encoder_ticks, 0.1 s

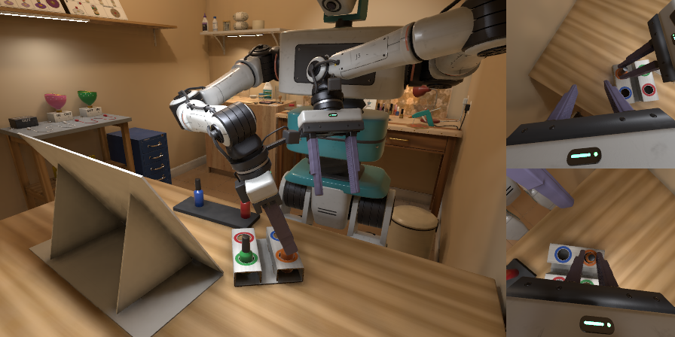R joints 68 16 -72 77 88 -86 -66, 459 19 68, -21 33 -92, 84 54 0, 28. L joints 104 11 -103 127 81 -99 -32, 353 81 154, 40 29 -87, 55 -83 -2, 66. Torso joints 366. Camera 934 194 413, -83 -44 -35, -47 88 0
2825,2227,1224,2923,3049,1069,1300,28,3231,2171,881,3493,2967,916,1683,66,366

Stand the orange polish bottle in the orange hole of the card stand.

2825,2228,1224,2924,3049,1069,1301,28,3231,2171,881,3493,2967,916,1683,66,366
